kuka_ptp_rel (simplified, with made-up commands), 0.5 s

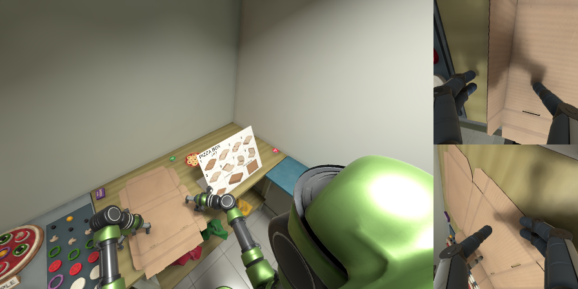R joints 12 -12 104 75 -53 95, 527 -164 897, 52 36 -77, -55 -55 -63, 46, tips 0 -32 145, 12 31 146, -12 31 147. L joints -9 12 94 28 -99 105, 527 130 890, 0 20 -98, 1 -98 -20, 96, tips 0 55 145, 12 -58 147, -12 -57 147. Torso joints 686. Base. Head -33 41. Camera 99 -46 1700, 63 -41 -66, -54 -84 0

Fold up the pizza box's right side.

R: PTP_REL {A1 0.54, A2 -0.50, A3 1.49, A4 -0.57, A5 -0.79, A6 1.01}
R: GRIP(45.8)
L: PTP_REL {A1 0.12, A2 -0.42, A3 0.88, A4 0.04, A5 -0.46, A6 0.09}
L: GRIP(104.0)
L: SET_thumb({thumb_x 0.0, thumb_y 4.6, thumb_z 0.5})
